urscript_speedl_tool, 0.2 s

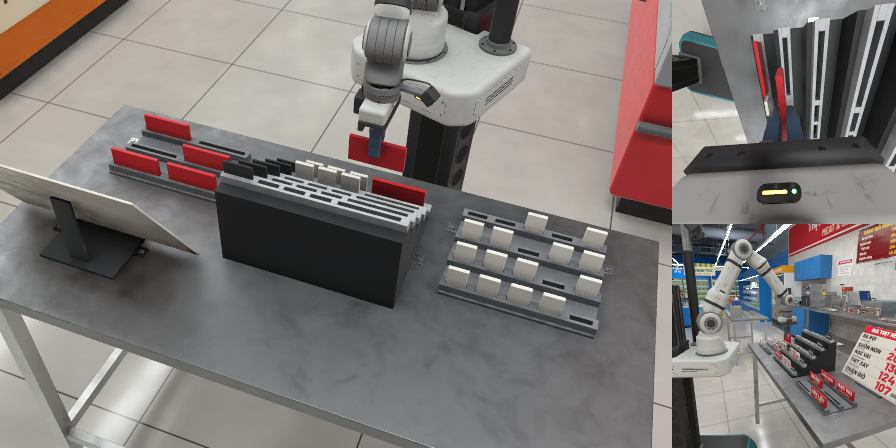R 99 786 1004, -1 100 0, -34 0 -94, 7. Base. Camera 957, 2 70 71, 100 -3 0

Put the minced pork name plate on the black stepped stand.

speedl(in_tool([0.135, 0.024, 0.088, 0.00, 0.00, 0.00]), a=5)
rq_move(254)
set_base([0.000, 0.000, 0.00])
